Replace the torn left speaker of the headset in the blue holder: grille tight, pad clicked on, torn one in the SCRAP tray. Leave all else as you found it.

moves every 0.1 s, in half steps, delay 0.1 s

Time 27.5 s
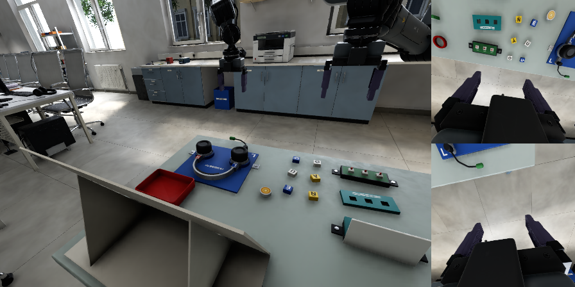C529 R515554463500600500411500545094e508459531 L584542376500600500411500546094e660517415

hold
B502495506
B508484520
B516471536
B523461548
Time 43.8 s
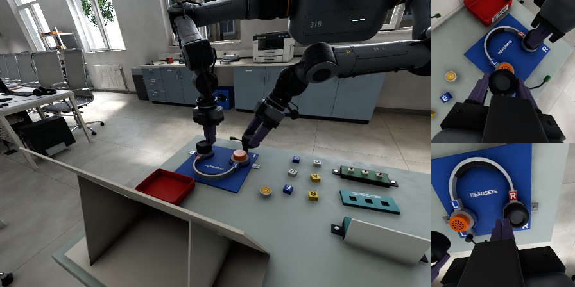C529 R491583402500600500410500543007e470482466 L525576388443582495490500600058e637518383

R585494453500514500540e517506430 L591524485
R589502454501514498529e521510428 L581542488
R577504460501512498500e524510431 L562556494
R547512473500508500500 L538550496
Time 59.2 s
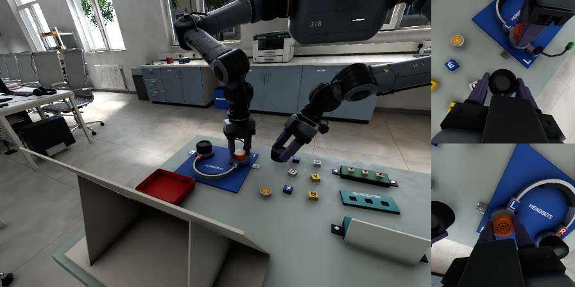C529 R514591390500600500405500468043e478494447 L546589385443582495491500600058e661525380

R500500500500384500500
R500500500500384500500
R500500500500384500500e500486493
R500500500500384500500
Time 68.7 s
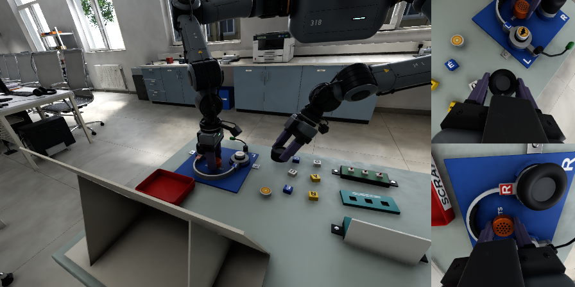C529 R492596386500600500533500594043e478482443 L546589385443582495491500600058e661524380

hold
hold
hold
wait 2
R499484502
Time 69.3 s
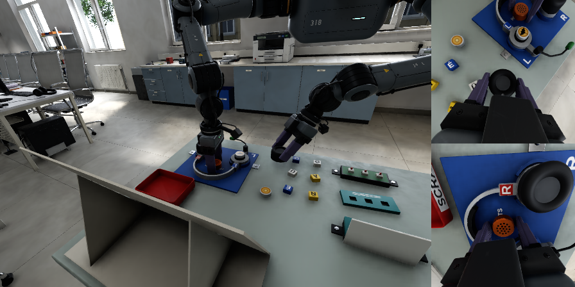C529 R492598386500600500533500594055e478482442 L546589385443582495491500600058e661524380

R500466500
R503446500e492470511
R513434502500502500494e491464516
R542452507500508500500e496476509
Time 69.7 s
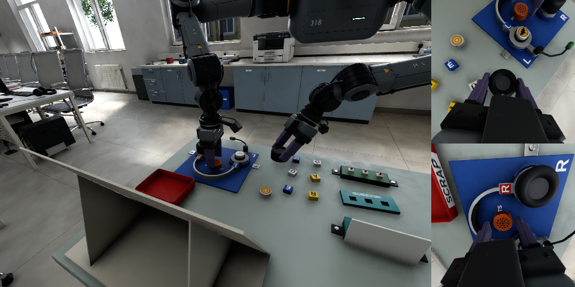C529 R492591386500600500533500594055e477479444 L546590385443582495491500600058e661524380

R573478512500514500500
R589494514501516498500
R585502513501516498500
R556518509500512500500
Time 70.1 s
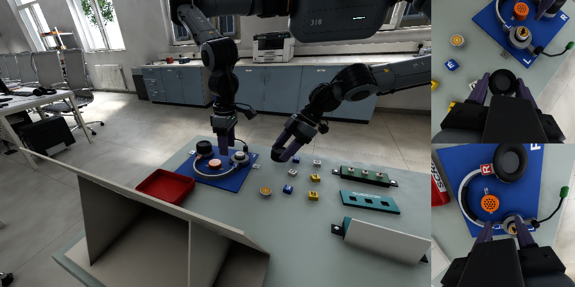C529 R506584388500600500541500591049e477476444 L546590385443582495491500600058e661524380

R528530503500506500500
R510532503
R502526501 L500500500
R500514500
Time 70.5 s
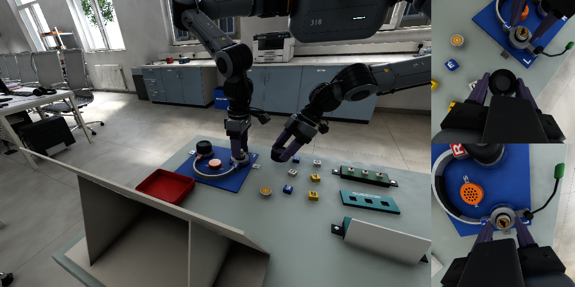C529 R514589390500600500547500588049e479480440 L546589385443582495491500600058e661524380

hold
hold
R500500500500500500471
hold
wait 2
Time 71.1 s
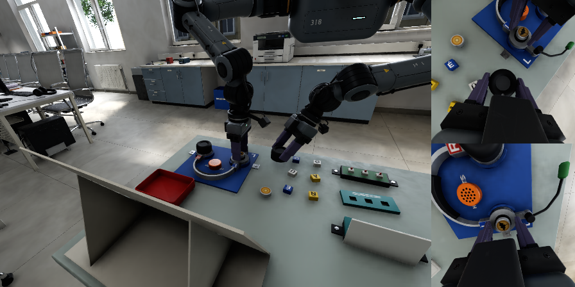C529 R514591390500600500546500589049e479481440 L546590385443582495491500600058e661524380

hold
hold
hold
hold
R500490500
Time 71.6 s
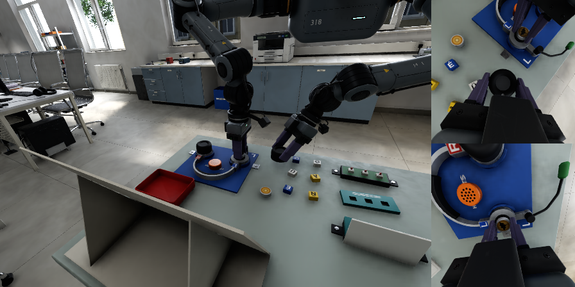C529 R514591390500600500546500589030e479481440 L546590385443582495491500600058e661524380

R498478499
R489466494
R476460485500502500500
R448474469
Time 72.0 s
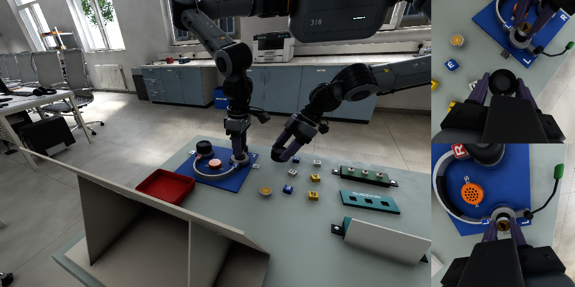C529 R514586389500600500546500589030e478478441 L546590385443582495491500600058e661524380

R420492453500504500500
R409500448500506500500
R409500445500506500500e512496474
R409500445499504502500e517494468
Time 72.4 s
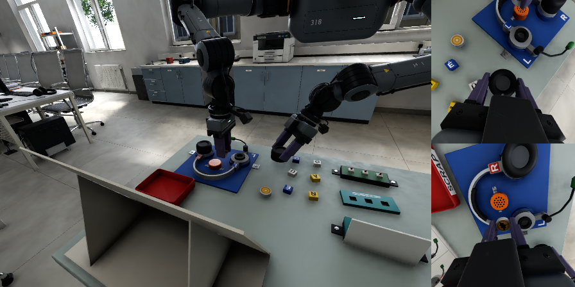C529 R498583380501600500549500587030e478477441 L546590385443582495491500600058e661524380

R407498444499504502500
R408498446500506500500
R411502446499506502500
R415508450500504503500
